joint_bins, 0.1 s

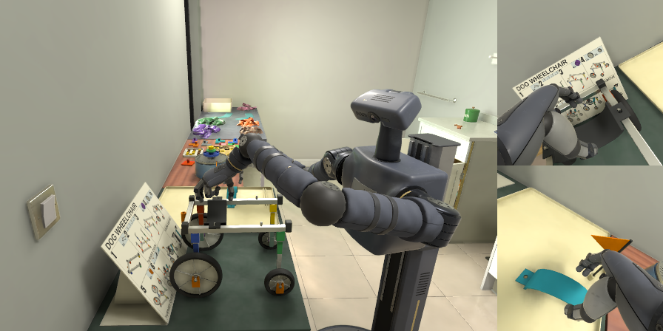R joints -9 56 49 86 67 -85 -11, 396 -652 891, 6 18 -98, 97 -26 1, 60, tips 15 9 125, 24 84 125, 6 84 125, -10 40 66, -21 39 59. L joints 107 7 -86 84 74 -74 73, 558 -127 1069, -2 -19 -98, -98 20 -2, 76, tips 15 -1 124, 24 -92 125, 6 -92 125, -10 -40 66, -22 -39 59. Torso joints 614. Base. Camera 697 804 1523, -24 -91 -35, -97 25 1

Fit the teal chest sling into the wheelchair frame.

128 126 127 127 127 130 127 161 128 128 128 128 128 128 128 128 128 128 128 128 128 128 128 128 128 128 128 128 128 128 201 128 128 128 128 128 128 128 128 128 128 128 128 128 128 128 128 128 128 128
